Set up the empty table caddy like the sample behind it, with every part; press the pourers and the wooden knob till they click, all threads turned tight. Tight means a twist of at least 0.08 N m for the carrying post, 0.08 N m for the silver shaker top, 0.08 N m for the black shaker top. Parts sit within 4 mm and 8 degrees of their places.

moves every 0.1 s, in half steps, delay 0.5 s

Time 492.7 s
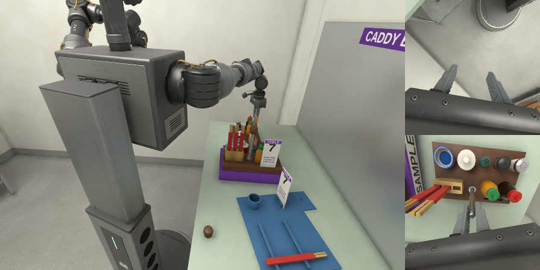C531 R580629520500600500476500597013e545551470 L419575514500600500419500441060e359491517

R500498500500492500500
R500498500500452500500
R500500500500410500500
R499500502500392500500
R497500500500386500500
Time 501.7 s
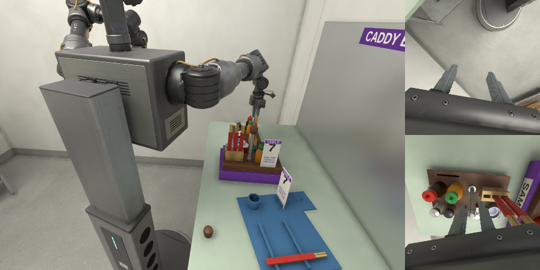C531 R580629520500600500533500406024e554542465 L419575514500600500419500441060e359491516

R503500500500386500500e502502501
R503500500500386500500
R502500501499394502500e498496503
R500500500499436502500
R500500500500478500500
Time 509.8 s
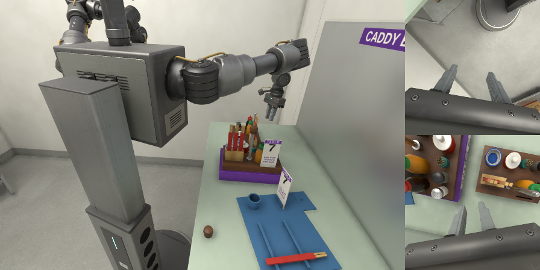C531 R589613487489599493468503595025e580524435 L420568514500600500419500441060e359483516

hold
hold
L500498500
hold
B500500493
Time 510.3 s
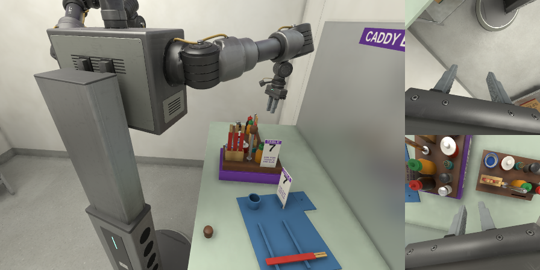C531 R589604487489599493468503595025e580517435 L419560514500600500419500441060e359476517

B500500478
B500500461
R506500495 L507498497 B500500448
L508498496 B500500438
B500500433
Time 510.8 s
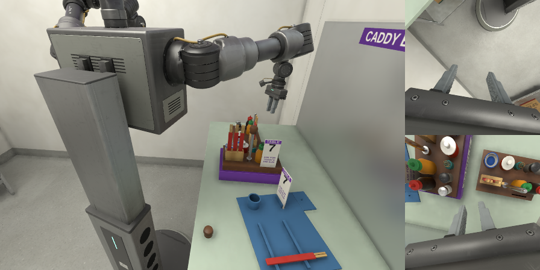C531 R589605486489599493468503595025e581517434 L419560514500600500419500442060e360476517

R500500497 B500500431
L497500500 B500500434
B500500442
B500500452
B500500466
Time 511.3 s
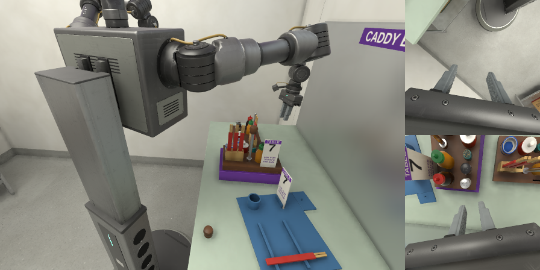C531 R603605457488599495485503599025e585517404 L441560515500600500410500457060e385476529

R499498504 B500500481
R498498506 L496500502
R495498506
L495500504
hold
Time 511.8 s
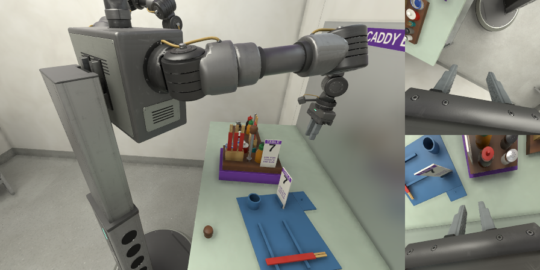C531 R611605420487599498506503600025e584517376 L465560510500600500403500476060e410476536

hold
hold
R498510482500498503500
R493522463499498504500
R487538439500496507500
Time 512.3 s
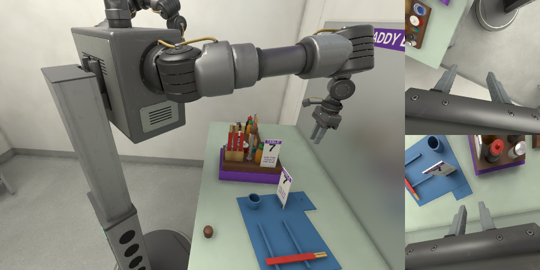C531 R612604415487599498509503600025e583517372 L468560510500600500402500480060e414476536

R486552421501494508500
R486564406500492510500
R484568402500492510500
R483568401500494510500
R482568403500494510500e497530446
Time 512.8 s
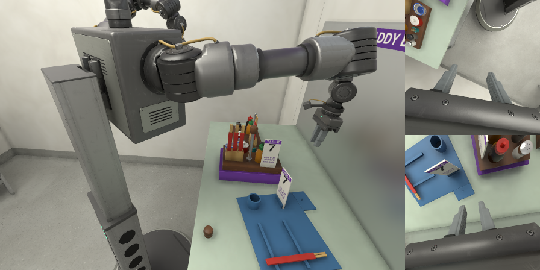C531 R611607411485599498508503600025e584518368 L469560510500600500402500480060e414476536

R482568403501492513500
R483566401501492513500e489542460
R484566402500492510500e488546462
R485568401500492510500
R485568401502494511500
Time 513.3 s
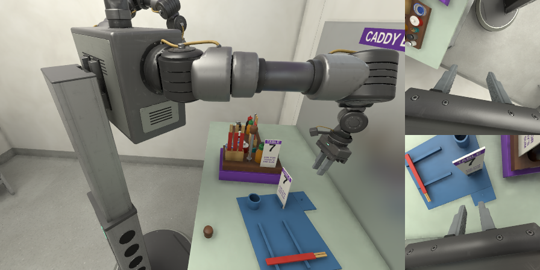C531 R607624387477597497501503600025e584527351 L469560509500600500402500480060e414476536

R484568402502494511500
R484562412501494508500
R485554425501494508500
R490540446501496506500
R496526465500496503500e491540509
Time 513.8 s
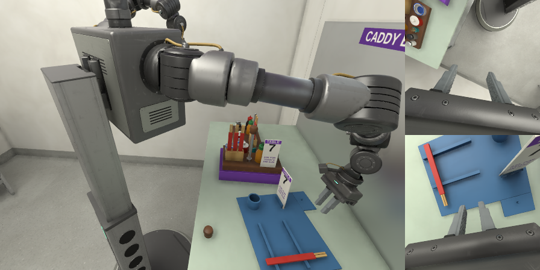C531 R603643360466594496493502600025e582539341 L469560509500600500402500480060e414476536

R499512484
R498504496
hold
hold
R499514504
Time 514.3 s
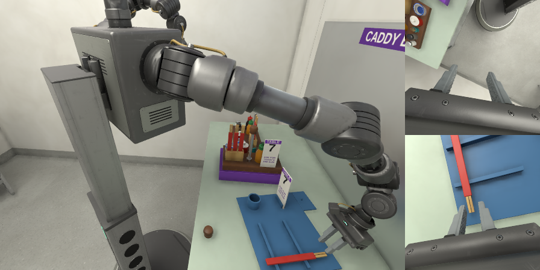C531 R599659338458591495488500599025e578555341 L469560509500600500402500480060e414476536

R500530507497500500500
R499534504
R500530503
R500516500
R500506500
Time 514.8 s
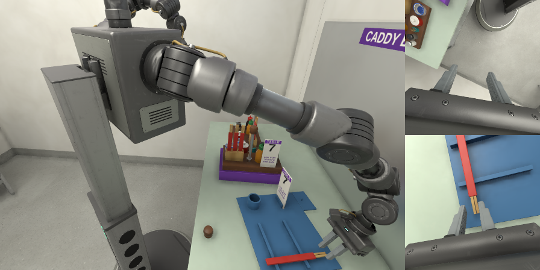C531 R598660336458591495487500599025e578557342 L469560510500600500402500480060e414476536

R500500500
hold
R500498500501500498475
hold
R500500500500500500500
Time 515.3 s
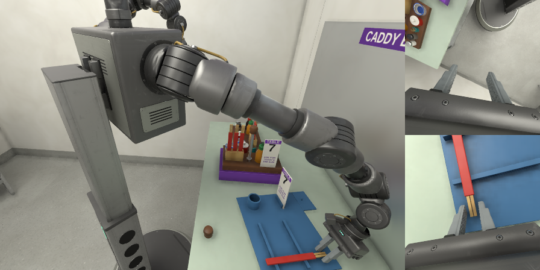C531 R598667337458590494487501599025e576564348 L469560510500600500402500480060e414476536

hold
R500496500
R500478500
R500456503504496501500
R494428515516486505500
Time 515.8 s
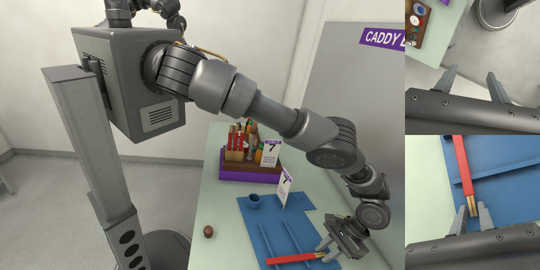C531 R598667337458591494487500599013e576563347 L469560510500600500402500480060e414476536

R487402528529474508500
R484386543536466509500
R481380553540464507500
R479376559543464506500e492418450
R479374559544462504500e489426457
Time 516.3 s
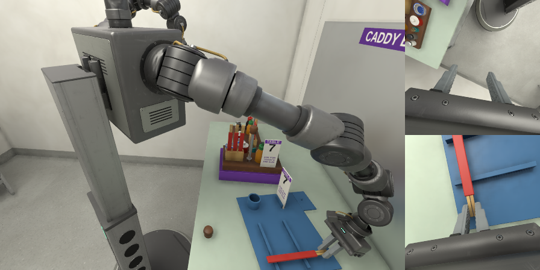C531 R598661338458591496484498599012e578553340 L469560510500600500402500480060e414476536

R479376559545464503500e488440462
R479376559545464503500
R481376558544464500500
R481378558545466496500e485450477
R481376560546468494500e485450479
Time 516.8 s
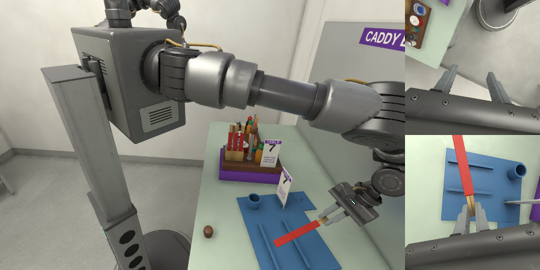C531 R595633349453588511458468585012e578534327 L469560509500600500402500480060e414476536

R481374560546468494500e488454486
R481386553542472493500e488460489
R485396548537476493500e488462489
R489422536530482492500e492474494
R494452523520488497500e495484496
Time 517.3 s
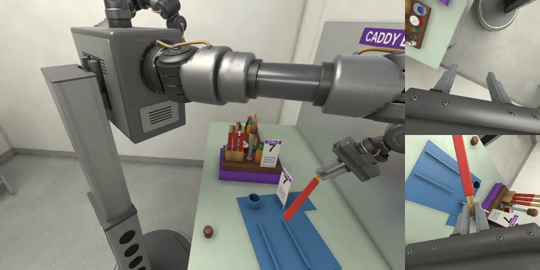C531 R590599365448581529434441547012e574520317 L469560509500600500402500480060e414476536

R499476512510494500500
hold
hold
hold
hold
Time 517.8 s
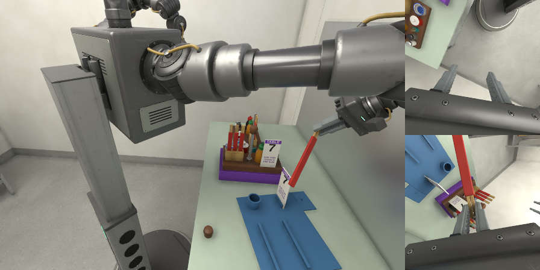C531 R585569378445571544422437505012e570509314 L468560510500600500402500480060e414476536

B500500506
B500500515
B500500527
R496498505 B500500538
L495502504 B500500548
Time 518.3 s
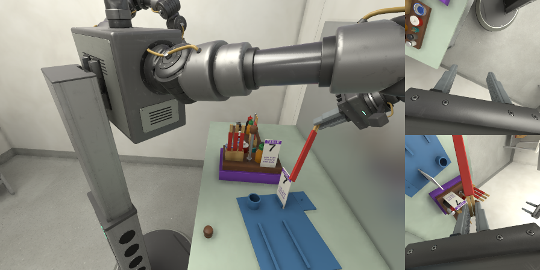C531 R585567379444570545422437502012e570509314 L469560510500600500402500480060e414476536

R496498505 B500500555
L496500502 B500500563
R499500502 B500500569
B500500573
B500500577
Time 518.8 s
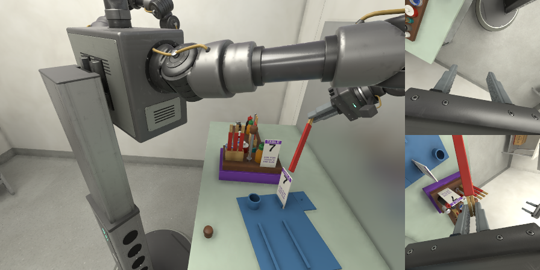C531 R586567397440570539423437493012e579509330 L456560513500600500405500469060e399476533

L497500500 B500500577
B500500578
B500500576
B500500572
B500500567
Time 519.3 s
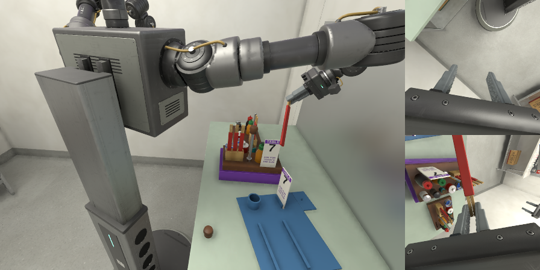C531 R582567433432570523426437475012e590509362 L428560515500600500415500447060e371476523

B500500561
B500500552
B500500545
R501500498 L503500500 B500500534
R504500498 B500500525
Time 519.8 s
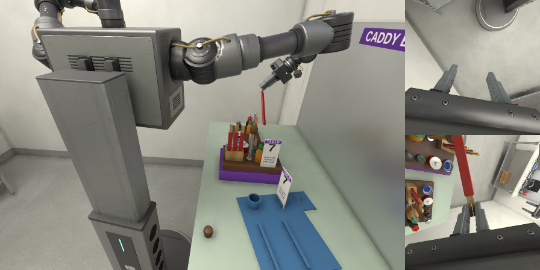C531 R563567478428570501438437453012e592509417 L391560508500600500435500424060e332476495

R504500498 L503498500 B500500513
R504500498 L504498501
R502500497
hold
hold
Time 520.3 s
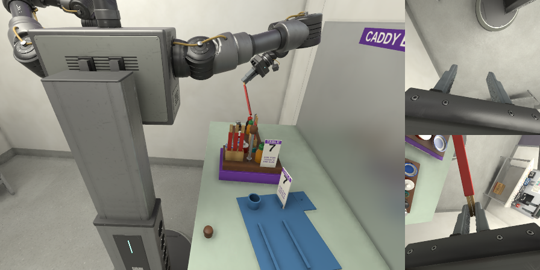C531 R550567496429570491445437445012e588509439 L375560500500600500447500415060e319476480

hold
R501506508509494504500
R507514517520488510500
R516524529534480517500
R523534536547474524500
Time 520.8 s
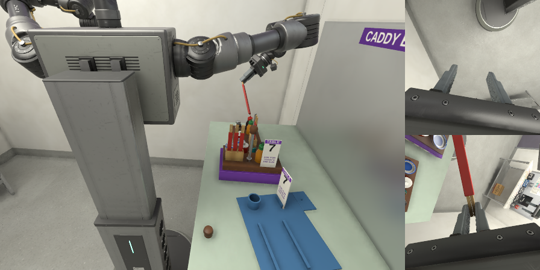C531 R549567497429570490446437444012e587509442 L375560500500600500449500414060e318476478

R528542540557472527500
R530546537563474526500
R532546531565476522500e496542526
R534544522562480520500
R529538514548486515500
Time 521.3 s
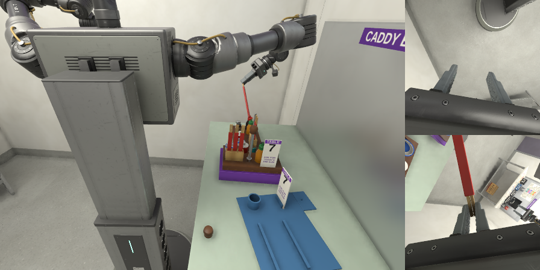C531 R551571502423564494460445427012e586510444 L374560499500600500449500414060e318476478

R526532509533492509500
R532536503516496505500
R542548500
R551558495
R554560487
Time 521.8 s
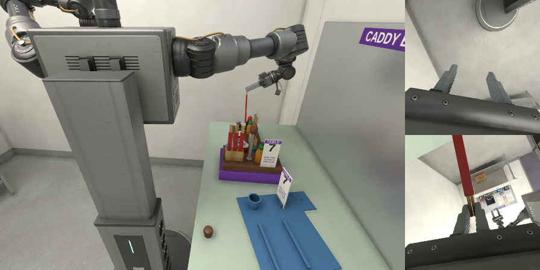C531 R560584510411544506489493401012e584520453 L374560500500600500449500414060e318476478

R544548487
R528532488e497536500
R513516492e504516491
Re502504497
hold
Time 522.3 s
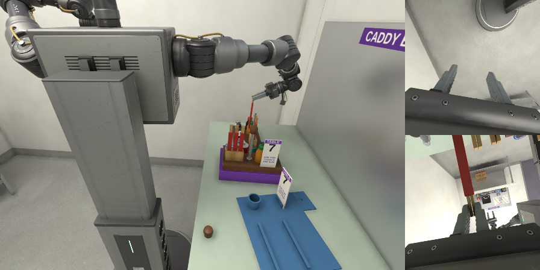C531 R570596510410542508492500400012e581528460 L374560500500600500449500414060e318476478

hold
hold
hold
R502500501
hold
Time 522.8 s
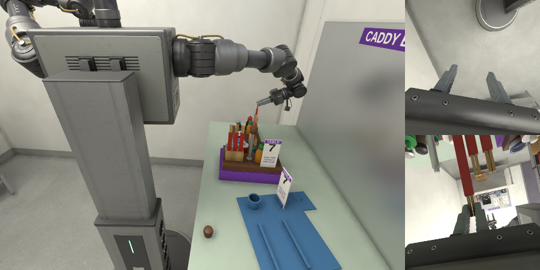C531 R576602508410542508491500400012e580537461 L374560499500600500449500414060e318476478

hold
hold
R499502502
R500506503
R499508504
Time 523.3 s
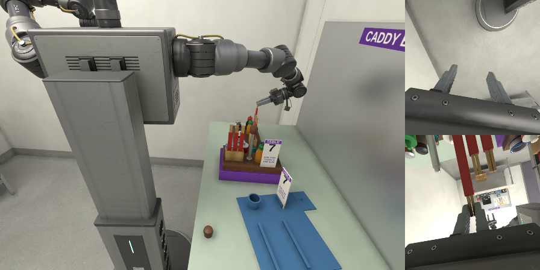C531 R576602508410542508491500400012e580537461 L374560500500600500449500414060e318476478

R498510503
R497510500
R499510502
R500512500
R500512500e502506497
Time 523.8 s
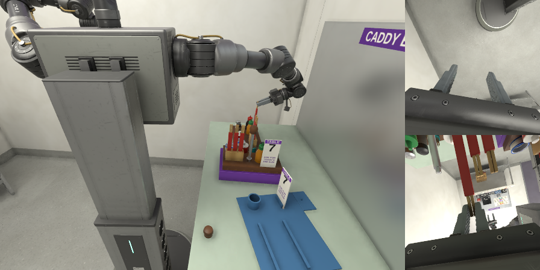C531 R576603509410542508491500400012e579539462 L374560500500600500449500414060e318476478

R500510500
R501510498
R500512500
R500512500
R500510500
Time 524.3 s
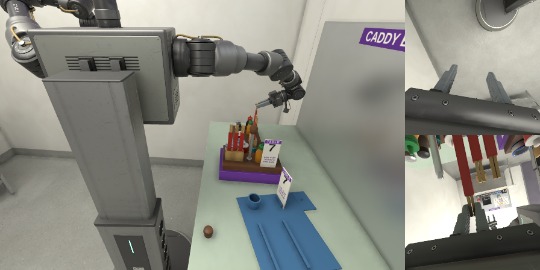C531 R575606509410542508491500400012e578541463 L374560500500600500449500414060e318476478

R500510500
R498510499
R498512499
R500512500
R500510500
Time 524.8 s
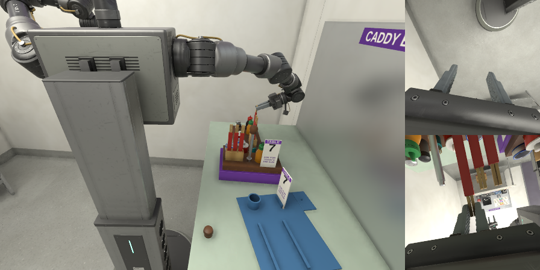C531 R576609509410542508491500400012e577545463 L374560500500600500449500414060e318476478

R500510500
R500510500
R500512500
R500512500
R498510499501500498500e500504497
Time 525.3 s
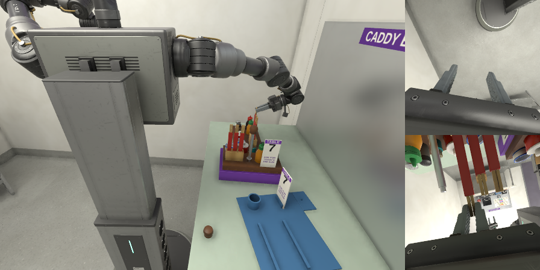C531 R576612509410542508491500400012e576548463 L374560500500600500449500414060e318476478

R500510500e502502494
R500510500e500512497
R500512500e496518499
R500512500
R500510500
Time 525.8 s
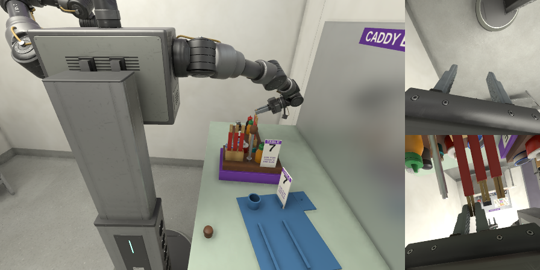C531 R575616509410542508491500400012e574552464 L374560500500600500449500414060e318476478

R500510500
R500512500
R500512500
R500508500
hold
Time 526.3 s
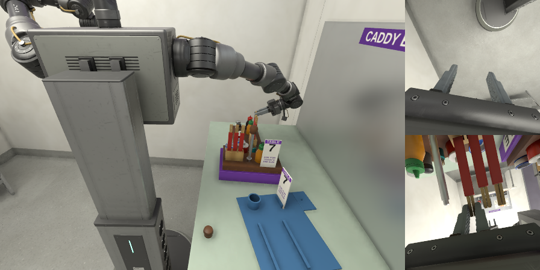C531 R576618509410543508491500400012e574555464 L374560500500600500449500414060e318476478

R500500500
hold
hold
hold
hold
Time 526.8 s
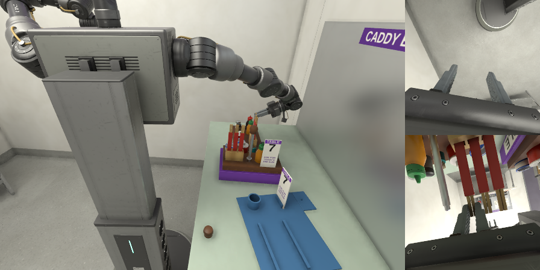C531 R576621509410543508491500400012e571560464 L374560500500600500449500414060e318476478

hold
R497500500500500500510
R499500502500500500506
R500500500
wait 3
R500496500
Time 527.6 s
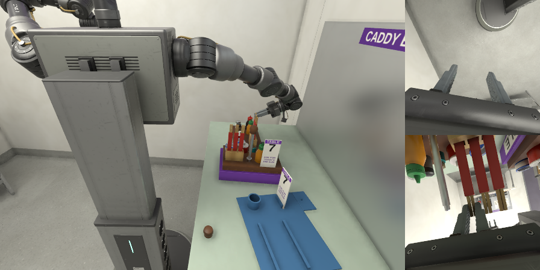C531 R576621509410542508491500400019e571560465 L374560500500600500449500414060e318476478

R499488502
R500478500e525458489
R501472498e530448479
R500466497
R498462499501500498500
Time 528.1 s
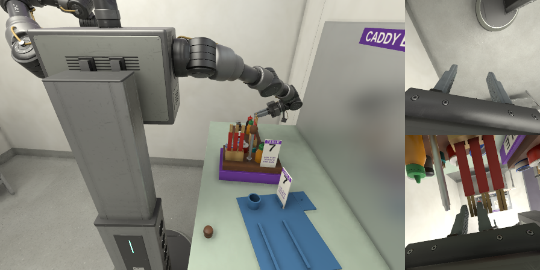C531 R576621509410542508491500400018e571559464 L374560500500600500449500414060e318476478

R496458502504498495500
R489456502508494489500
R478458496513492482500
R463462493517490480500
R449466492518488478500
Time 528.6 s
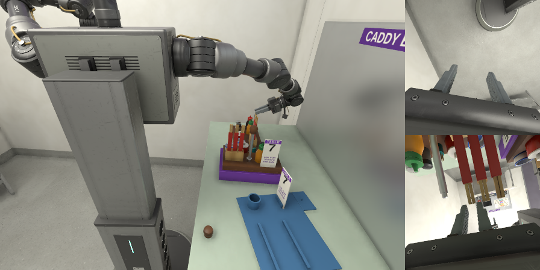C531 R575613509410543508491501400018e578547460 L374560500500600500449500414060e318476478

R439464493518486476500
R434464492519482474500e514458461
R434464492519480474500e513476458
R434462492516480475500e514490461
R434462492516482475500e511498464
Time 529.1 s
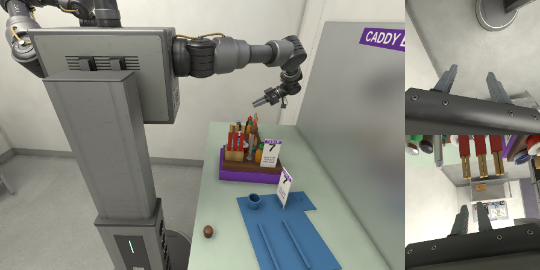C531 R568602509417556508500514401018e585524452 L374560500500600500449500414060e318476478

R437462491516480475500e506500477
R436462493513480475500e502498494
R436464493513478475500
R436464493512478477500
R436462493512478477500
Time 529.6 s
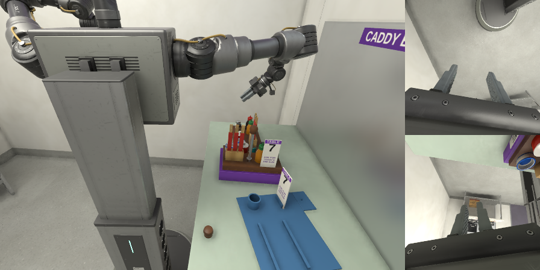C531 R550593506432573506521527406018e589518440 L374560500500600500449500414060e318476478

R437462491510478475500
R437462491508476476500
R437462491508476476500
R436462493508476476500
R436462493505476476500e451432561
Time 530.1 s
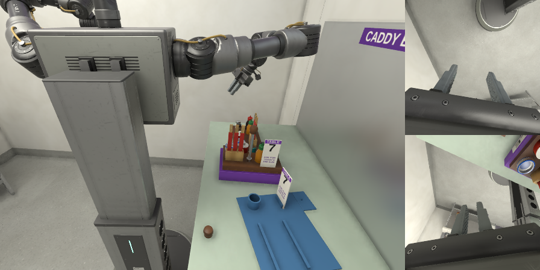C531 R534584504449586504544531415018e589516440 L374560500500600500449500414060e318476478

R434462492505474476500e439418560
R435462490505474476500
R438462490502474477500
R443462491501476478500
R449466492500478480500
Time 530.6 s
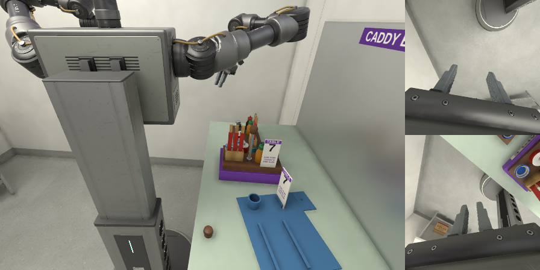C531 R516572502472596502570522432018e579500456 L374560500500600500449500414060e318476478

R457474494499482484500
R468480497498486489500
R478486496499490492500
R487490498499494494500
R494496498
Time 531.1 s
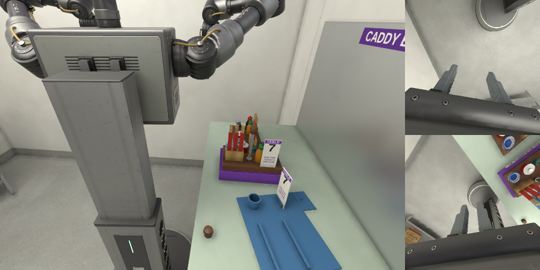C531 R501563500491600501585508449018e563484469 L374560500500600500449500414060e318476478

hold
hold
hold
B500500498
B500500494
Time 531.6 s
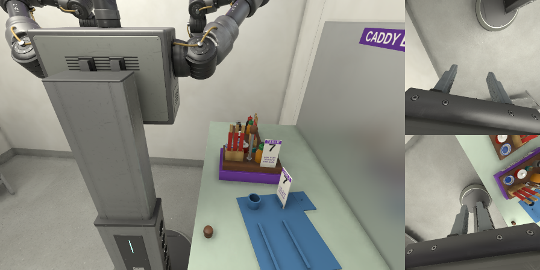C531 R494559499500600500591499458018e549475475 L374560500500600500449500414060e318476478

B500500488
B500500481
B500500475
B500500470
R503500500 L503500500 B500500465
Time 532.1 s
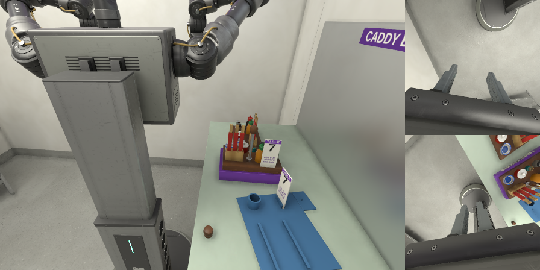C531 R494559498500600499590500457018e550475474 L375560500500600500448500415060e318476479

B500500460
B500500455
B500500449
L503498500 B500500445
B500500441
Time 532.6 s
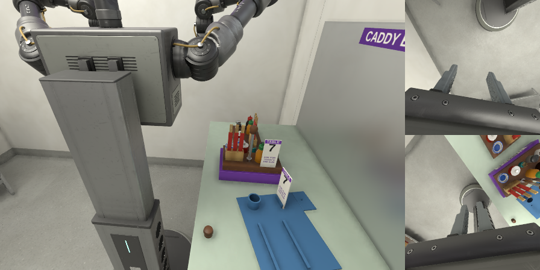C531 R503559493500600499586500449018e555475466 L384560505500600500441500419060e324476487

R502500497 B500500437
B500500434
B500500430
B500500426
B500500423
